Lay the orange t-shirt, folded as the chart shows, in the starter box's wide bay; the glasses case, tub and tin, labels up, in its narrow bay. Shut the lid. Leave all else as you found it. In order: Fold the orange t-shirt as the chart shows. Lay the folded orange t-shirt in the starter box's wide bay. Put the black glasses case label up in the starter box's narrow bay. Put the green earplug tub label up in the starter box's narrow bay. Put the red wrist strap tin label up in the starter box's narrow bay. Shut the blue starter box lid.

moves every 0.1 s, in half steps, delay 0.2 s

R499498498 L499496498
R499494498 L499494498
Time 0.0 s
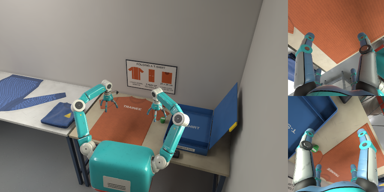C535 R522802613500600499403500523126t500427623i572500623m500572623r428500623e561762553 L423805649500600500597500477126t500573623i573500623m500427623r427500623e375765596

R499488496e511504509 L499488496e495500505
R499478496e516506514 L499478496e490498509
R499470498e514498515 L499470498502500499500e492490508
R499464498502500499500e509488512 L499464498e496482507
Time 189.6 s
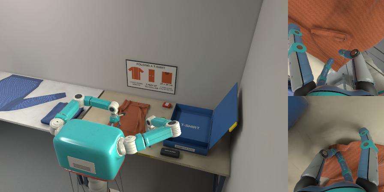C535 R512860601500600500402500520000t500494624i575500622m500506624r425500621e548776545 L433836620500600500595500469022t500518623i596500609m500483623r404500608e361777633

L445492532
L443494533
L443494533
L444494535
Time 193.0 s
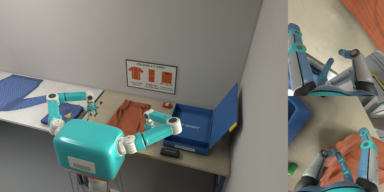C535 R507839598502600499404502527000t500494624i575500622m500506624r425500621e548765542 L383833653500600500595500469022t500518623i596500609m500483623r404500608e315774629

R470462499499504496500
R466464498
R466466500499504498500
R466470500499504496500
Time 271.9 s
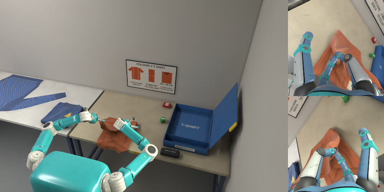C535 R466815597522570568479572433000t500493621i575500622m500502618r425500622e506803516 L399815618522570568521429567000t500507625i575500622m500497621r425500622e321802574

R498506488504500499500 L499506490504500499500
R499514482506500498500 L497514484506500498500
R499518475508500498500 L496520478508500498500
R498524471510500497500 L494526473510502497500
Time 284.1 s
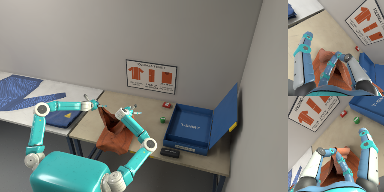C535 R473787606526554580483584449000t500492621i575500622m500502618r425500622e505790518 L404787629527554580517416551000t500507625i575500622m500497621r425500622e329737551

R494520479502500499500 L496520478
R494528475504500499500 L494528475504500499500e499496496
R493534471504500499500 L493534471
R491538469 L490536467504500499500
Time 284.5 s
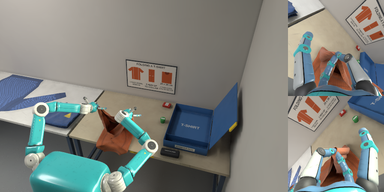C535 R472791602527553581483585450000t500492621i575500622m500502618r425500622e507793516 L403792625527553581517415550000t500507625i575500622m500497621r425500622e328737551

R491536469504500499500 L489536470504500499500
R491536469504500499500 L491536469
R491538469504500499500e509534489 L493538469504500499500
R491538471 L489538472
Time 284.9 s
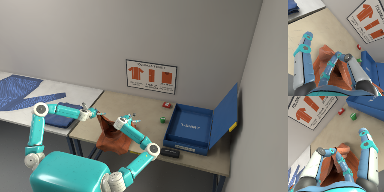C535 R470799596527550582484586452000t500492621i575500622m500502618r425500622e510797514 L401799620528551582516414548000t500507625i575500622m500497621r425500622e327738551

R489538472504500499500 L490538474504500499500e503510510
R489538472 L489538472504500499500
R491540471504500499500 L491540469504500499500
R492540473504500499500 L491538471504500499500
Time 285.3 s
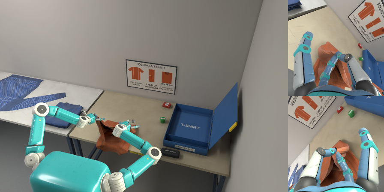C535 R468809589528548583485588455000t500492621i575500622m500502618r425500622e513806510 L399809613528548583515412545000t500507625i575500622m500498621r425500622e327741554

R492538473504500499500 L492540473504500499500
R492538473504500499500 L490540474504500499500e513520515
R489540472504500499500 L490540474504500499500e517520514
R489540472504500499500 L492540473504500499500e515524516
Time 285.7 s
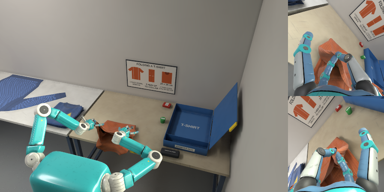C535 R466818584528545585486589457000t500492621i575500622m500502618r425500622e514812507 L397818607529545585514411543000t500507625i575500622m500498621r425500622e328745558

R490540474504500499500 L492540473504500499500e515526516
R491540476503500497500 L490540474504500499500
R492540473504500499500 L490538474504500499500
R492540473504500499500 L490540474506500498500
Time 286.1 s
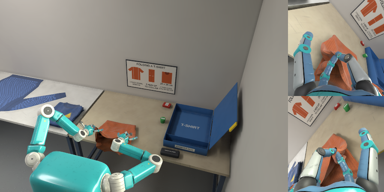C535 R464828578529542586487591460000t500492621i575500622m500502618r425500622e514818505 L395828601529542586513409540000t500507625i575500622m500498621r425500622e331751561

R492542473504500499500 L492540473506500500500e526534517
R490540474506500498500 L492540475506500498500e529534514
R490540474506500498500 L492540475506500498500
R491542476506500498500 L492540475506500498500
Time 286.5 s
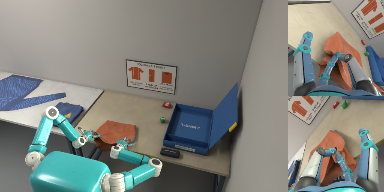C535 R462836573529540587487592463000t500492621i575500622m500502618r425500622e515823502 L394836597529539587512408537000t500507625i575500622m500498621r425500622e335757564

R491540476506500498500 L492540475506500498500
R491540478506500498500 L493542477506500498500e529544512
R492540480506500498500 L494540481e548530498
R493536483 L497534484504500499500e554518492
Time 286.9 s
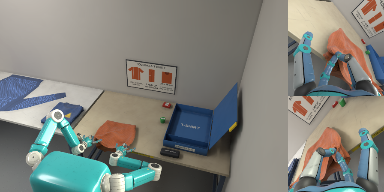C535 R460847568530535589489594467000t500492621i575500622m500502618r425500622e513831498 L392847591530535589511406533000t500507625i575500622m500498621r425500622e342769568

R496530487504500499500 L496528487506500498500e550520491
R497520490 L497520490e532518495
R496512495 L498512494e518510497
R498504499
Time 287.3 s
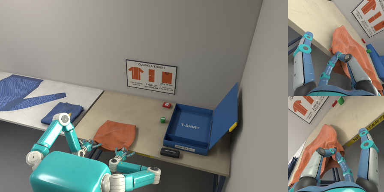C535 R459854565530532590489595470000t500492621i575500622m500502618r425500622e513835496 L391854588531532590510405530000t500507625i575500622m500498621r425500622e350772567

R499500498 L499500498
hold
hold
Rt500510494i501500500 Lm500532468
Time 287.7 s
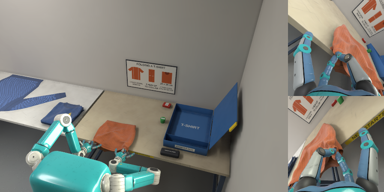C535 R459855565530532590489595470000t500492621i575500622m500502618r425500622e512836495 L391855588530532590510405531000t500507625i575500622m500498621r425500622e353773566

Rt500503497i506500497m500498498r494500498 Lt500478483i505500498m500522481r495500498
R499498498t500491501i514500492m500513503r486500493 L499498498t500501495i512500494m500497497r489500494
Rt500482502i515500491m500523505r484500491 Lt500518499i516500491m500478502r485500491
Rt500482502i515500490m500525505r488500492 Lt500520498m500474503
Ri510500492m500516503r493500494 Lt500518500i509500493m500476504r490500493
Rt500496500i506500495m500507501r495500496 Lt500507500i506500495m500489502r493500495
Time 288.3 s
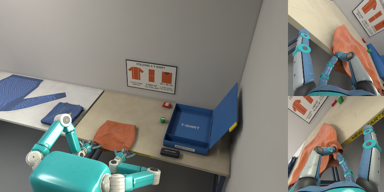C535 R459855565530532590489595470022t500481623i588500615m500516622r411500615e512836495 L391855588530532590510405531014t500516623i588500615m500489620r413500616e353773566

Li505500496m500497501r495500496
R500498500
Rr497500497 Lt500499500r499500499
R499498498 L499500498r497500498
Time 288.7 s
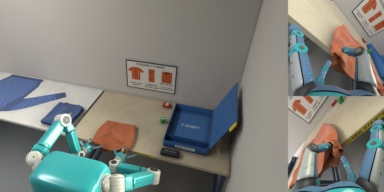C535 R459855565530532590489595470040t500473623i596500609m500526623r407500611e512836495 L391855588530532590510405531042t500527623i595500610m500473623r404500609e353773566

R499500498
Rr497500497 L500500500r498500498
hold
R499498498r497500497 L498498499
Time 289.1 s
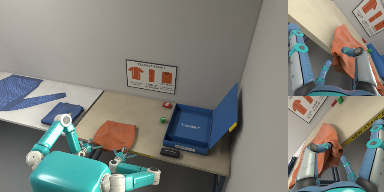C535 R459856565530532590489595470040t500473623i596500608m500526623r406500611e512836495 L391855588530532590510405531040t500527623i596500609m500473623r404500609e353774567

R498498494r497500497 L496498495
R499498490 L495498491
R497496484498500501500 L493496485498500501500e505500496
R498496480 L490494482e505494496
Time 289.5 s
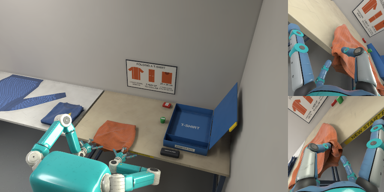C535 R459856564530532590489595470040t500473623i596500608m500526623r406500611e512837494 L391856587530532590510405531040t500527623i596500609m500473623r404500608e353774567

R497494476496500501500 L489494478497500503500e496496501
R497492476 L489494478497500503500e485506507
R497492478496500501500 L488494481496500501500e481506508
R498494480494500502500 L488492483494500502500e479504506
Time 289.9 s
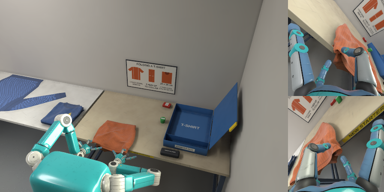C535 R458855560530534589489594468040t500473623i596500608m500526623r406500611e513837493 L389855583530534589511406533040t500527623i596500609m500473623r404500608e352774567

R499490482494500502500 L491490484494500502500e483492505
R499488484492500502500 L491488484492500502500
R500486485492500502500 L492486488492500502500
R500484485492500502500 L492486488492500502500
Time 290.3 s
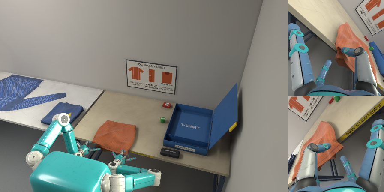C535 R458854556529538588488593464040t500473623i596500608m500526623r406500611e513837493 L387854580529538588512407536040t500527623i596500609m500473623r404500608e349773568

R498484488494500502500 L493484490494500502500
R500486492494500502500 L494484494494500502500e474488504
R500488494496500501500 L496488495e475502506
R501490496 L497492497498500501500e479504506
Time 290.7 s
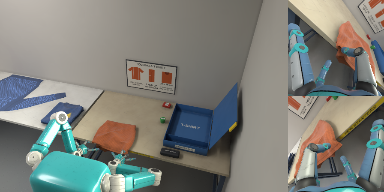C535 R458852553528544585486590459040t500473623i596500608m500526623r406500611e514836494 L385851578529544585514410541040t500527623i596500609m500473623r404500608e344769568

R501494498498500501500 L499494498498500501500
L499496498
hold
hold
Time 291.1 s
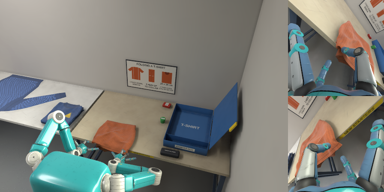C535 R458850553528546585486589457040t500473623i596500608m500526623r406500611e514835494 L385850577528546584514411543040t500527623i596500609m500473623r404500608e341769568

hold
R499490498e498494499 L499490498e471520513
R499476498e498480499 L501476498e440534522
R498462499e498466499 L498464501e438524517
R499452498502500499500e498458501 L500454500e462492505
